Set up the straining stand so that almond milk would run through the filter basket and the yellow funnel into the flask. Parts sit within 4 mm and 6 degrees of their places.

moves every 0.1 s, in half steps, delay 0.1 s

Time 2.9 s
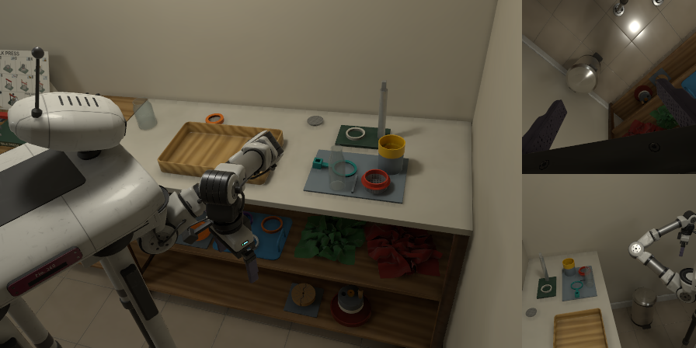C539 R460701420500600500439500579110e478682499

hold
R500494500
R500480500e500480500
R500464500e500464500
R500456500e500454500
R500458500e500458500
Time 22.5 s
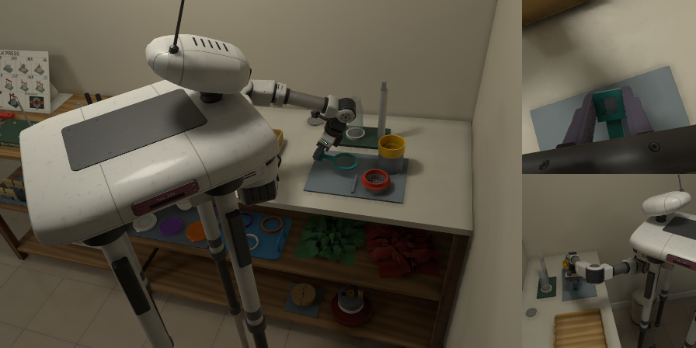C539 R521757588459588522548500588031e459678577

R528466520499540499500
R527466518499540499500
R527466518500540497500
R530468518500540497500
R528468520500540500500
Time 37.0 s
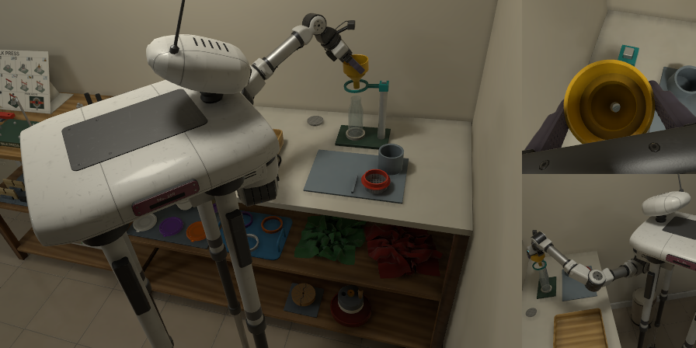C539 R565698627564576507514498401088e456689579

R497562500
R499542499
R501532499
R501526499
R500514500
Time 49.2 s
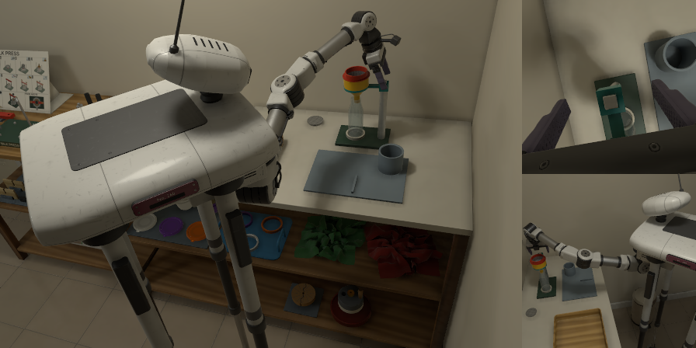C539 R588711618533594489468500405100e498683575

hold
hold
hold
R497498500500500500460
R494498500500500500460
R494498500500500500460
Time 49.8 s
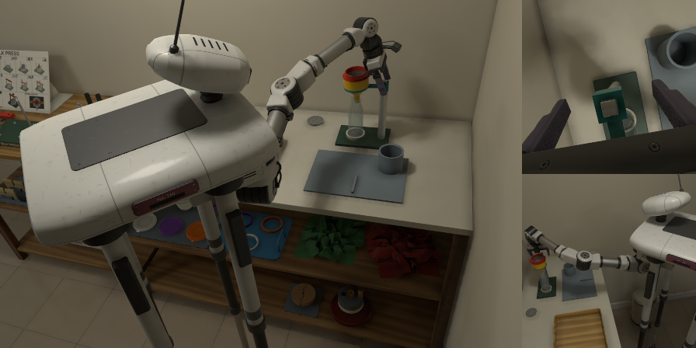C539 R588714618532594489467500405100e497684575

R499498501500500500460
R500500500500500500460
R500500500500500500460
R500500500500500500467
hold
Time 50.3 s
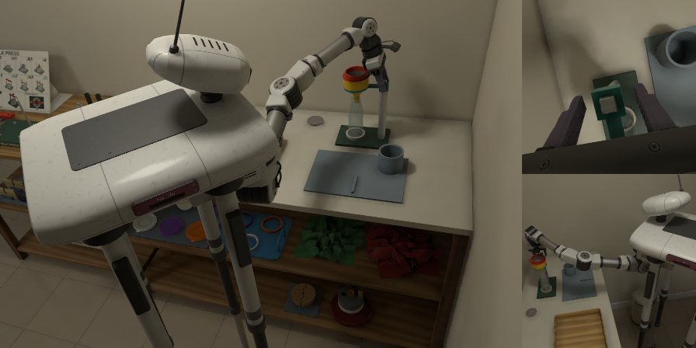C539 R587714619532594489468500405056e497684575

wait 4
R500500500500500500494
hold
hold
R500498500500500503500
R500494500
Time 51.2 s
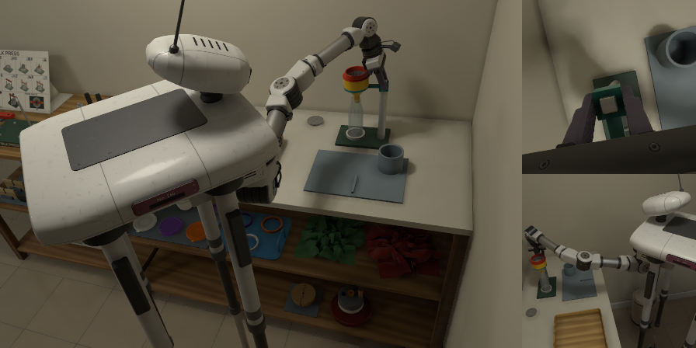C539 R587714618532594489467500405032e497684575

hold
hold
hold
R500498500500500497500
hold
hold
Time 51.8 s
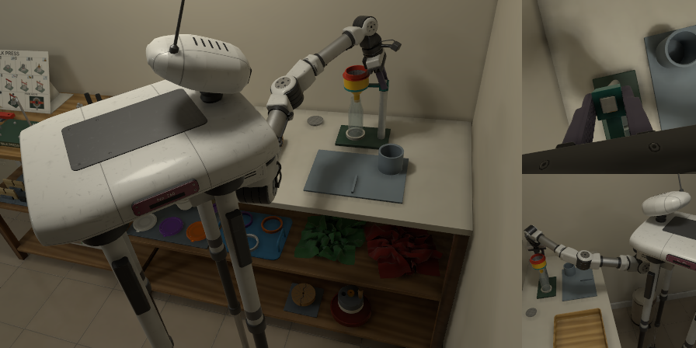C539 R587713619532594489467500405032e497684575

R500498500500500500520
hold
hold
hold
hold
hold
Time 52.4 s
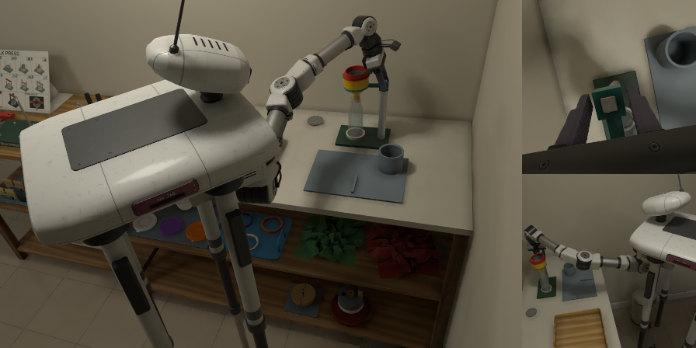C539 R587713618532594489467500405052e497684575

R499498501
R496482501
R493458501
R489430503
R484414504
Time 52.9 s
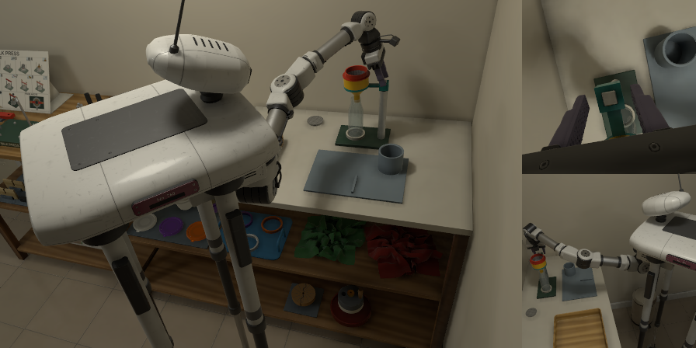C539 R586705619532594489468500405052e499679574

R482410504
R479416504
R482434504
R487456504500500500500
R494478503
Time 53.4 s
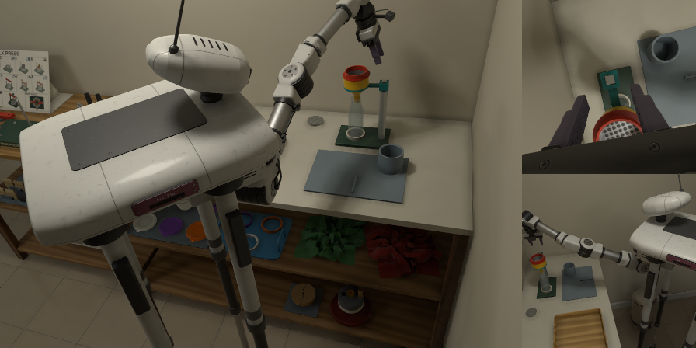C539 R581685621533594489468500405052e507668566

hold
R500500500
hold
hold
hold
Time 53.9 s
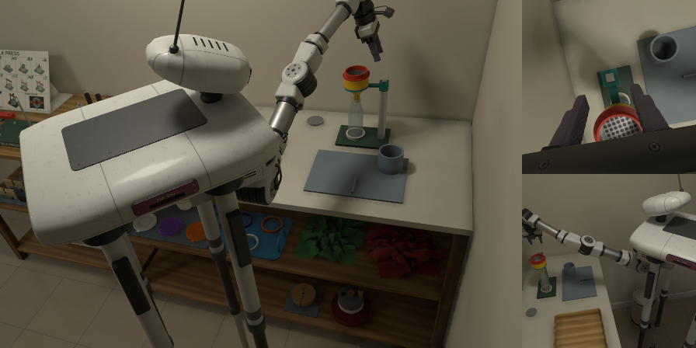C539 R581685621533594489467500405052e508668565

hold
hold
hold
hold
hold
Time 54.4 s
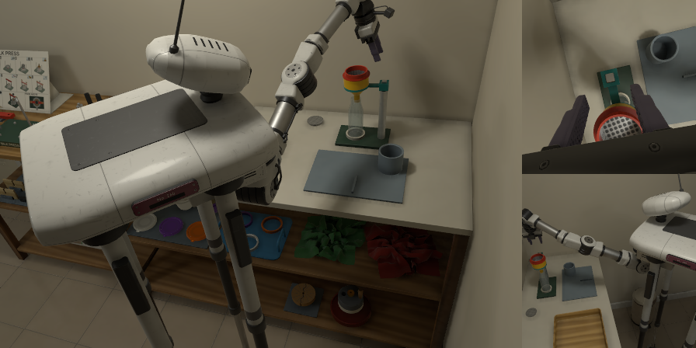C539 R581685621533594489468500405052e508668565

hold
hold
hold
hold
hold
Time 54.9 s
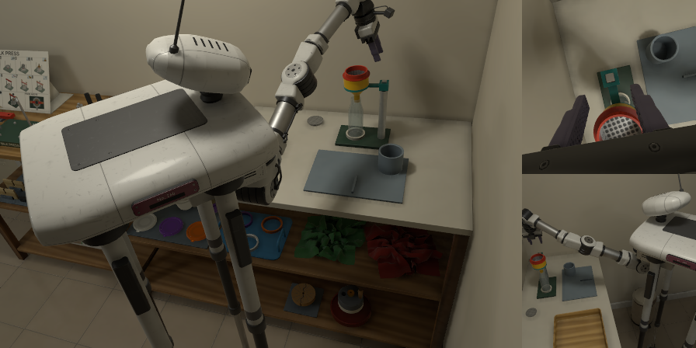C539 R581685621533594489468500405052e508668565

done
